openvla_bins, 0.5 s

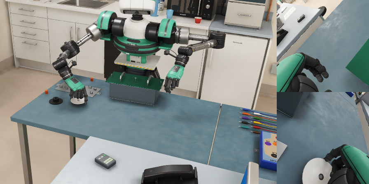R -331 42 1828, -6 89 45, 90 25 -37, 54, tips 15 -1 125, 15 94 126, 6 43 67, -10 40 60, -21 40 54. L 173 -15 1791, -6 90 44, 54 -35 77, 23, tips 15 -28 125, 24 -66 125, 6 -66 126, -10 -40 66, -22 -39 60. Base. Camera 1750, 6 -89 -45

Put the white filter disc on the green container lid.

160 66 108 128 130 129 106 128 128 128 128 128 128 128 129 127 128 129 127 128 129 127 128 128 128 128 128 128 62 128 128 128 128 128 128 128 128 128 128 128 128 128 128 128 128 128 128
